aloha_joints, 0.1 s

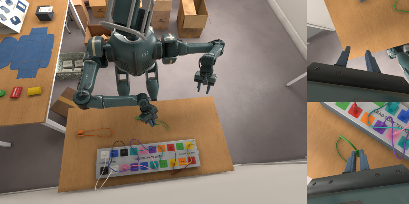R joints 91 12 -95 103 -117 71 50, 459 81 130, 42 26 -87, 70 -71 12, 11. L joints 134 98 -102 136 -90 105 1, 315 397 257, 34 12 -93, -52 -80 -30, 42. Torso joints 309. Base. Camera 711 19 1045, -40 8 -91, 10 99 4
[2.332, 1.715, -1.774, 2.368, -1.567, 1.826, 0.010, 0.38, 1.590, 0.205, -1.664, 1.794, -2.037, 1.235, 0.880, 0.10, 0.309, 0.000, 0.000, 0.000]

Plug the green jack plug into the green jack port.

[2.335, 1.713, -1.771, 2.366, -1.562, 1.830, 0.010, 0.38, 1.552, 0.107, -1.665, 1.653, -2.151, 1.131, 0.922, 0.00, 0.307, 0.000, 0.000, 0.000]
